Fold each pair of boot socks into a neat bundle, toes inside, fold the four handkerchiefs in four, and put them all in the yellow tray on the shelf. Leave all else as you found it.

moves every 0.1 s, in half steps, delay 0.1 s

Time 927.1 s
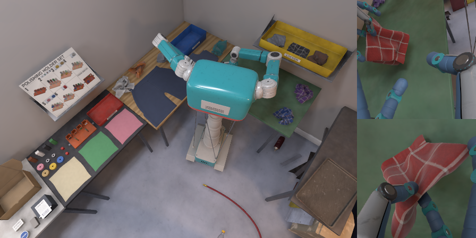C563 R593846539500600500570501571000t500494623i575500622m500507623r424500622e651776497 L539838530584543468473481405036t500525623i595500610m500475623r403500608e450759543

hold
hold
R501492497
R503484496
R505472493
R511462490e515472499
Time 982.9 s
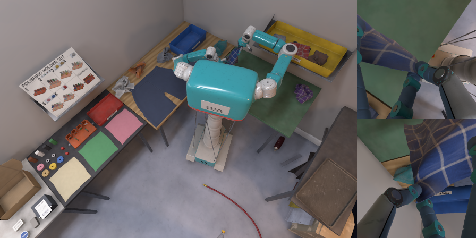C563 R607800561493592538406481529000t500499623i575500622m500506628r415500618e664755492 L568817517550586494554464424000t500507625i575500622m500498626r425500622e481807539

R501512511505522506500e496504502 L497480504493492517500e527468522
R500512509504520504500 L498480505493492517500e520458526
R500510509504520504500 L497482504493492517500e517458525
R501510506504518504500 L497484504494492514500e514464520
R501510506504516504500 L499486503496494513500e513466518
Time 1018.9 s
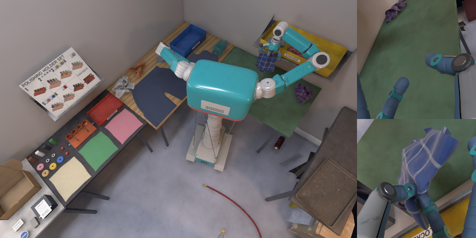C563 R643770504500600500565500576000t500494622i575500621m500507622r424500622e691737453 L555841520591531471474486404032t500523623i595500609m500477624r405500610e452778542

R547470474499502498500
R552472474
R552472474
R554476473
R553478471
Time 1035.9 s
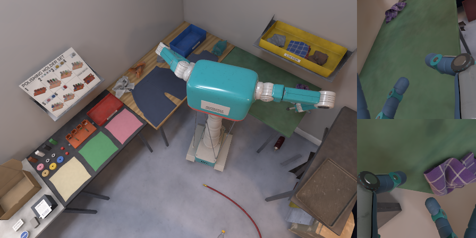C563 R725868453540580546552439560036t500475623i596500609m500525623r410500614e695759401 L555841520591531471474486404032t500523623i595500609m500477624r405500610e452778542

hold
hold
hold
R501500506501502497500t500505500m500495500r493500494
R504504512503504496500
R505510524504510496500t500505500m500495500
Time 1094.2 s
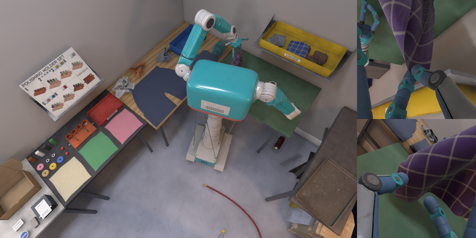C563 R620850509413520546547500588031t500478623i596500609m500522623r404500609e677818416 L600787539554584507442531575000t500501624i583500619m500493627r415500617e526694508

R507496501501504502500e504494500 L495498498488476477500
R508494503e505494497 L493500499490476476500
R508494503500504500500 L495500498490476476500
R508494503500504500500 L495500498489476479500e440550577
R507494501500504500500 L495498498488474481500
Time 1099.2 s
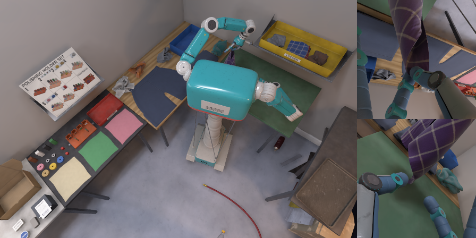C563 R629847512420518558559500581031t500478623i596500609m500522623r404500609e677816412 L586786538463593498552520417000t500499623i583500619m500492628r415500617e537721529

L504498489497464499500
L504498489497466499500
L503498492497466499500e496498500
L503498492497468499500
L504496489499472498500
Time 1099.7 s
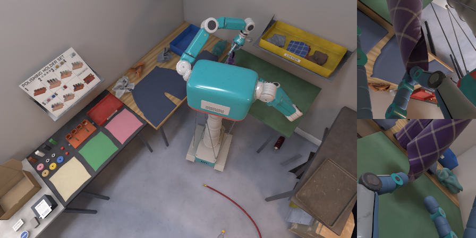C563 R628847512420518558559500581031t500478623i596500609m500522623r404500609e677816412 L587786536466593484576517437000t500498623i583500619m500492628r415500617e537723530

L504496489499474498500
L503496492497476499500
L503498492497480499500
L504498494497484499500
L502498495498488501500
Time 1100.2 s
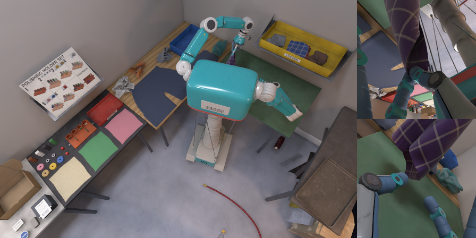C563 R628847512420518558559500581031t500478623i596500609m500522623r404500609e677816412 L589786534471592475589516457000t500498622i583500619m500492628r415500617e535722531

L500498496500490500500
L500498496500492500500
L500498496500494500500
hold
hold
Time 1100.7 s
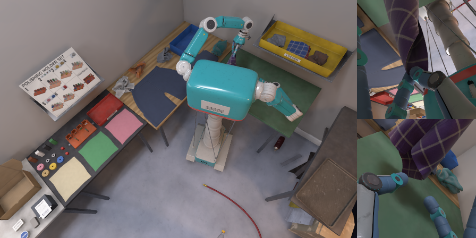C563 R628847512420518558559500581031t500478623i596500609m500522623r404500609e677816412 L589786533473592471592516465000t500498622i583500619m500492628r415500617e535723531

hold
hold
hold
hold
hold
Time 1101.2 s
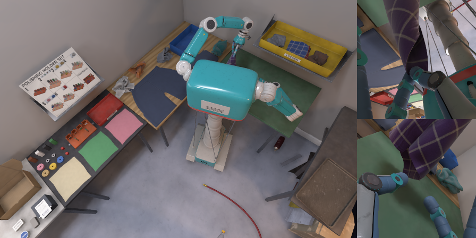C563 R628847512420518558559500581031t500478623i596500609m500522623r404500609e677816412 L589786533473592471592516465000t500498622i583500619m500492628r415500617e535723531

hold
hold
hold
hold
hold
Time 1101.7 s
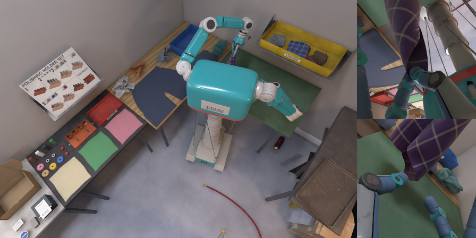C563 R628847512420518558559500581031t500478623i596500609m500522623r404500609e677816412 L589786533473592471592516465000t500498622i583500619m500492628r415500617e535723531

hold
hold
hold
hold
L499496498499500498500
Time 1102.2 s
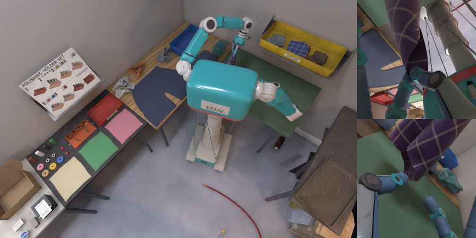C563 R628847512420518558559500581031t500478623i596500609m500522623r404500609e677816412 L589786533473592471592516465000t500498622i583500619m500492628r415500617e535723531

hold
L500498500498498496500
L500498500497498495500
L500498500498498492500
L500498500497498490500
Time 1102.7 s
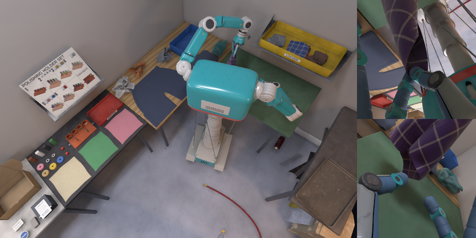C563 R628847512420518558559500581031t500478623i596500609m500522623r404500609e677816412 L589786533477592470593512465000t500498622i583500619m500492628r415500617e534722532

L500496500496498488500
L500496500494498487500
L501498502492498484500
L503498501493496481500
L503498501493496481500
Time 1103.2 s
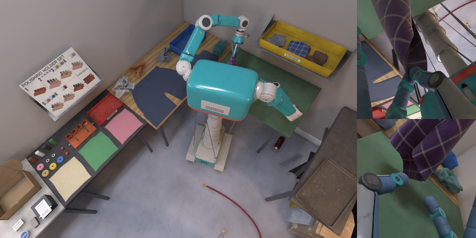C563 R628847512420518558559500581031t500478623i596500609m500522623r404500609e677816412 L590786533489593465594498467000t500498622i583500619m500492628r415500617e528722536

L501498502492496479500
L502498504491496478500
L502498504492494475500
L503498501492494475500e462502517
L503498501490496476500
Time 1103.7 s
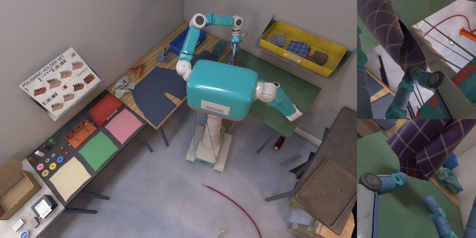C563 R628847512420518558559500581031t500478623i596500609m500522623r404500609e677816412 L591786534510590458593477473000t500498622i583500619m500492628r415500617e518723541

L503498501491496478500
L503500501491496478500
L501500502492496479500
L501498502493496481500
L503498501494496483500
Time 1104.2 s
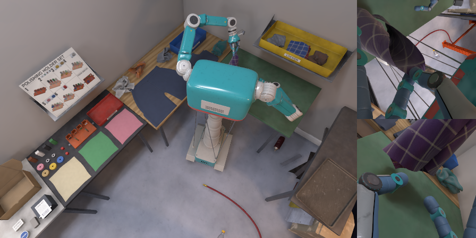C563 R628847512420518558559500581031t500478623i596500609m500522623r404500609e677816412 L593786535529582451587456479000t500498622i583500619m500492628r415500617e509727546

L502498499495498485500
L502498499495498487500
L500498500496498491500
L500498500496498493500
L502498499497498495500
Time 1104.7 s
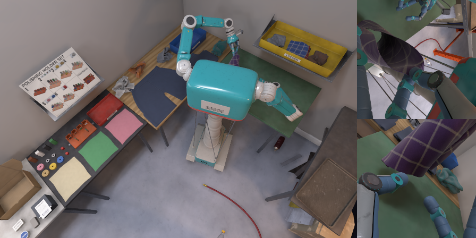C563 R628847512420518558559500581031t500478623i596500609m500522623r404500609e677816412 L593786535539576449582446483000t500498622i583500619m500492628r415500617e504731549

L501498497498500496500
L499498498498500496500
hold
hold
hold
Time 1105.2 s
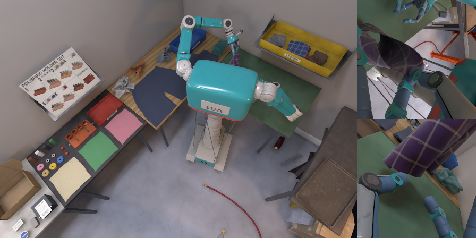C563 R628847512420518558559500581031t500478623i596500609m500522623r404500609e677816412 L594786535542574448581443485000t500498622i583500619m500492628r415500617e502732549

hold
hold
hold
hold
hold
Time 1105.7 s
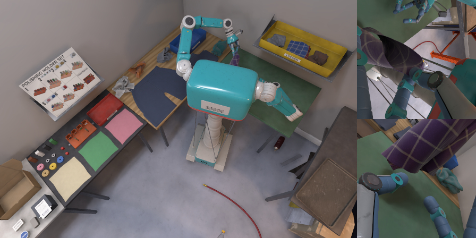C563 R628847512420518558559500581031t500478623i596500609m500522623r404500609e677816412 L594786535542574448581443484000t500498622i583500619m500492628r415500617e502732549

hold
hold
hold
hold
hold
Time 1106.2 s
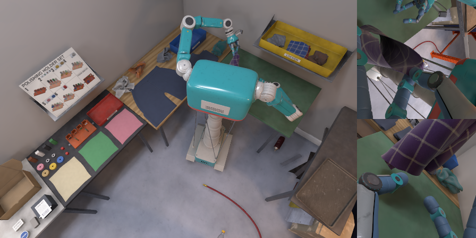C563 R628847512420518558559500581031t500478623i596500609m500522623r404500609e677816412 L594786535542574448581443484000t500498622i583500619m500492628r415500617e502732549

hold
hold
hold
hold
hold
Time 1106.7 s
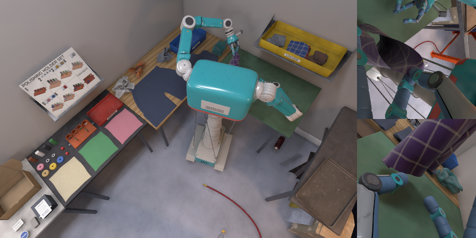C563 R628847512420518558559500581031t500478623i596500609m500522623r404500609e677816412 L594786535542574448581443484000t500498622i583500619m500492628r415500617e502732549

hold
hold
hold
hold
hold
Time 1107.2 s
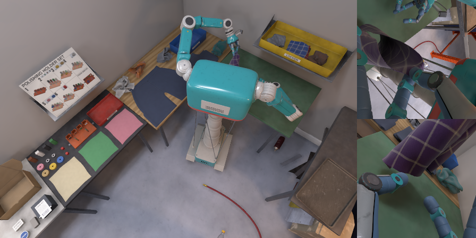C563 R628847512420518558559500581031t500478623i596500609m500522623r404500609e677816412 L594786535542574448581443484000t500498622i583500619m500492628r415500617e502732549

hold
hold
hold
hold
hold
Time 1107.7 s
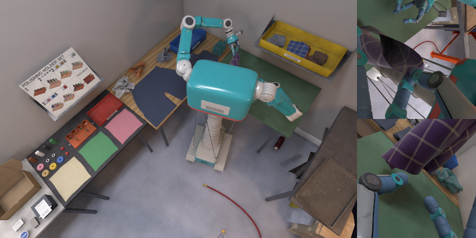C563 R628847512420518558559500581031t500478623i596500609m500522623r404500609e677816412 L594786535542574448581443484000t500498622i583500619m500492628r415500617e502732549

hold
hold
hold
hold
hold
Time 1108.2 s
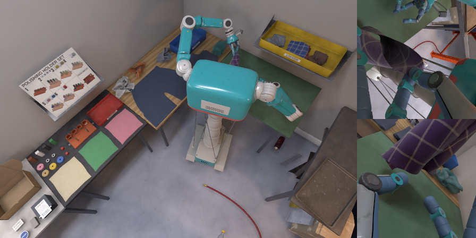C563 R628847512420518558559500581031t500478623i596500609m500522623r404500609e677816412 L594786535542574448581443484000t500498622i583500619m500492628r415500617e502732549

hold
hold
hold
hold
hold
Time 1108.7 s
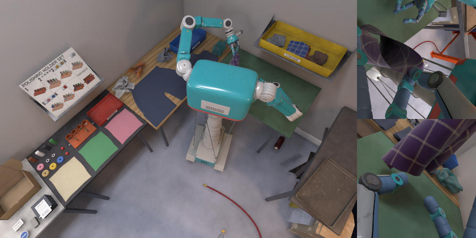C563 R628847512420518558559500581031t500478623i596500609m500522623r404500609e677816412 L594786535542574448581443484000t500498622i583500619m500492628r415500617e502732549

hold
hold
hold
hold
Rm500499500
R499496498t500501500m500498500
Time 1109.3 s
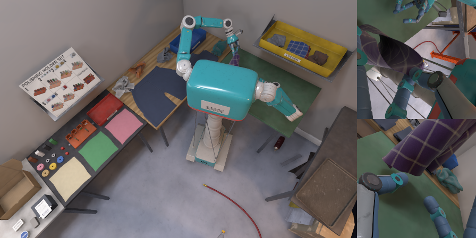C563 R628847512420518558559500581031t500478623i596500609m500522623r404500609e677816412 L594786535542574448581443484000t500498622i583500619m500492628r415500617e502732549

R499494498501500502500t500506498i499500501m500491497r502500502
R502492499t500501500i500500499m500498500r499500500
R500490500501498502500t500506498i499500501m500491496r502500502 L499498498500502500500
R500486500t500501501i501500499m500501501r500500499 L498498496
R500484500503498501500t500502499i501500499m500496499 L500498496500502500500
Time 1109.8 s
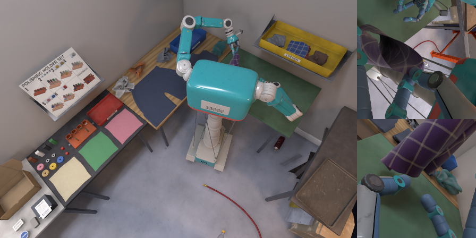C563 R628846512420516557558501581019t500483622i594500610m500515621r405500610e677816412 L594786535542574447581443484000t500498622i583500619m500492628r415500617e502732549

R500480500504498503500t500507497i499500501m500489495r501500501 L500496496502502499500
R498478501502496504500t500501500i501500499m500499500r498500498 L500496496502504499500
R499472503502496504500t500505499i499500500m500495498r499500499 L498496496500504500500
R498468505504496504500t500495503i503500498m500509504r497500497 L499498498500506500500
R496464506505494506500t500496502 L500498496500506500500
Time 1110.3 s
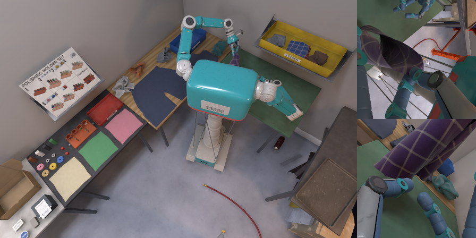C563 R629840513418513555556500583009t500487621i593500612m500510620r408500612e678815413 L594786534540574446580443481000t500498622i583500619m500492628r415500617e503733549

R495460507504494507500i503500497m500507503 L499498494500506500500
R496458509504494507500i503500497 L499498494500508500500
R494458510505494506500i503500497 L499498494500508500500
R491456513506494508500 L498498492500508500500
R489456514504492509500e505496524 L498496492500508500500
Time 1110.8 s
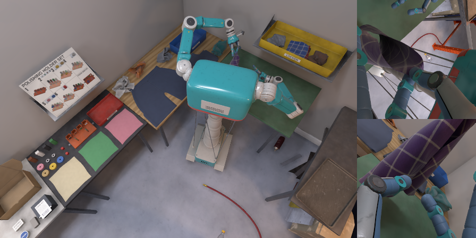C563 R627830515414506551551500586021t500483623i593500611m500517623r408500612e679815416 L593786533537574444578443476000t500498622i583500619m500492628r415500617e504734549

R489458514504492509500 L498496492500508500500
R489460514504492509500 L499498494500510500500
R488460515504492509500 L498498492500510500500
R487462518504494509500 L500498491500510500500
R483466520504494507500 L500498491500510500500
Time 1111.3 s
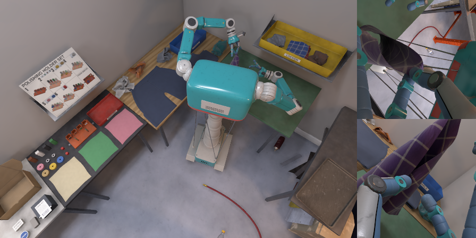C563 R624819520411496545545500590021t500483623i594500611m500517623r408500612e680815423 L593786531532574441576443469000t500498622i583500619m500492628r415500617e506735549

R480470519504494507500 L498498492500510500500
R482474518504494507500 L499496494500508500500
R483476515504496507500 L499498494500508500500
R485480514503496505500 L499498494500506500500
R486484512502496504500 L499498494500506500500
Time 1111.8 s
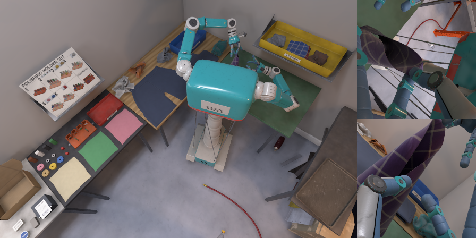C563 R619812525409489540540500592021t500483623i594500611m500517623r408500612e678817431 L593786530527574438573443463000t500498622i583500619m500492628r415500617e509736549

R489488510
R492488506503498501500 L498496496500504500500
R494490505e488512508 L498496496
R495492503501498502500e485514505 L500498496
R496496502
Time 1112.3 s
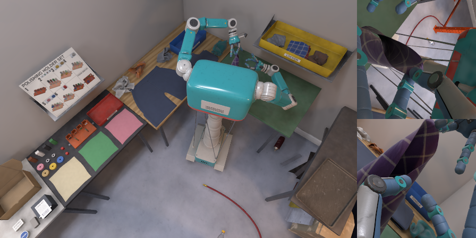C563 R617809527408487538538499593021t500483623i594500611m500517623r408500612e676818435 L593786529525574437572443461000t500498622i583500619m500492628r415500617e510736549

R498496501501500502500
L498498496501502502500
R499496498
L499496498
hold
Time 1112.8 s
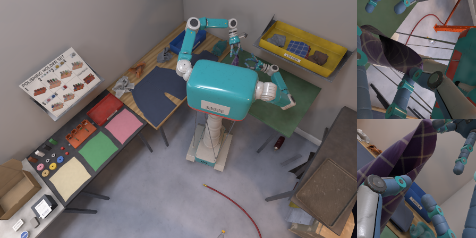C563 R617809528408485537538500593021t500483623i594500611m500517623r408500612e674819436 L593786529523574437572443460000t500498622i583500619m500492628r415500617e510736549

hold
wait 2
R497498499
R496498500
R492496502
R490496503
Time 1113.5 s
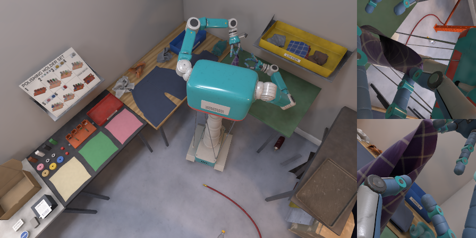C563 R616809528408486537538500593021t500483623i594500611m500517623r408500612e674819436 L593786529523574437572443460000t500498622i583500619m500492628r415500617e510736549

R486494503
R482494505
R480494505
R481496507
R481496507
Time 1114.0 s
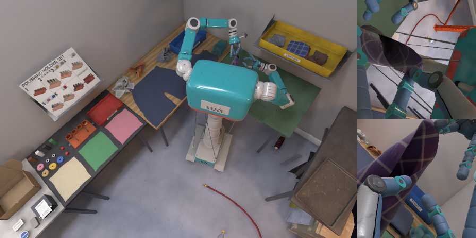C563 R612808530408485537538500593021t500483623i594500611m500517623r408500612e673820438 L593786529523574437572443460000t500498622i583500619m500492628r415500617e510736549

R481494507
R480494505
R480496505
R481496507499500498500
R481494507
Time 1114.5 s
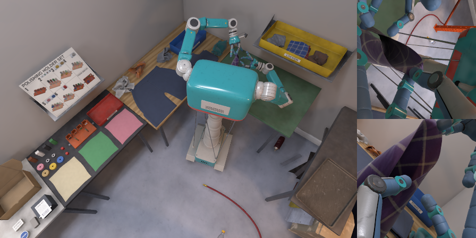C563 R607808532408486537538500593021t500483623i594500611m500517623r408500612e671820441 L593786529523574437572443460000t500498622i583500619m500492628r415500617e510736549

R481494507
R482496505
R484496504
R488496504
R492496502
